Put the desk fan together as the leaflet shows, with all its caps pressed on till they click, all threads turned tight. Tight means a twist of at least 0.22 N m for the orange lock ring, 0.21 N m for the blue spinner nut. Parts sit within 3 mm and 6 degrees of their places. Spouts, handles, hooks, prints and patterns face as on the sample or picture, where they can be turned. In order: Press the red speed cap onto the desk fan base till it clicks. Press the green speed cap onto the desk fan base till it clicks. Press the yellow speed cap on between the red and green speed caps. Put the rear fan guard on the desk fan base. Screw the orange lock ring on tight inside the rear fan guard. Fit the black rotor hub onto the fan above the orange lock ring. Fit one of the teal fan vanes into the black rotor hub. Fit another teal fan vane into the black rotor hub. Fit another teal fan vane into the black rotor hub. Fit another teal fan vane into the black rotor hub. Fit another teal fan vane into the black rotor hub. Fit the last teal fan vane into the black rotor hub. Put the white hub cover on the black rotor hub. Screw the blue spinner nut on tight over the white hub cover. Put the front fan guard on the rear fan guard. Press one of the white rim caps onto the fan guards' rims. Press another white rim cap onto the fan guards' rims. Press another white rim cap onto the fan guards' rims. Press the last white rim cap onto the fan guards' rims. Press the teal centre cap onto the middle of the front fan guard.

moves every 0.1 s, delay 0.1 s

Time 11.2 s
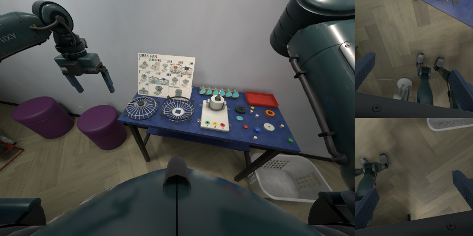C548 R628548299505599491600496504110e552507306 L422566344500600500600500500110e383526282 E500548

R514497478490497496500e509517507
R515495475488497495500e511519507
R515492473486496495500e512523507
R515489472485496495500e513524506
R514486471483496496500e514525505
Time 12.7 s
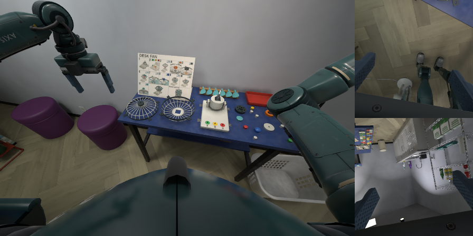C548 R637512263527530408596504529110e577553308 L423566344500600500600500500110e383526282 E500548

R468465522466506501500e523540477
R463470530466509500500e524537474
R460476532469510494500e530530470
R462482527476508485500e538520467
R465487521482505478500e542509465
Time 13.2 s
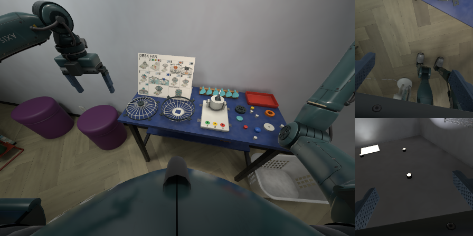C548 R618495277512470405599511509110e590573295 L422566344500600500600500500110e383526282 E500548

R467493519483502475500e543502464
R471498521482500476500e542495464
R476499522482500477500e539487466
R482498521482499479500e537479467
R486501521481499481500e535474467
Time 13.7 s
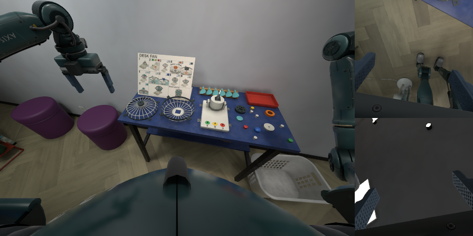C548 R602492289490440421595470510110e613573276 L422566344500600500600500500110e383526282 E500548

R490507522480501483500e532472465
R494512523478502484500e528470465
R497515522477503484500e524468464
R492521519480507483500e519468468
R471526512493512481500e509479486
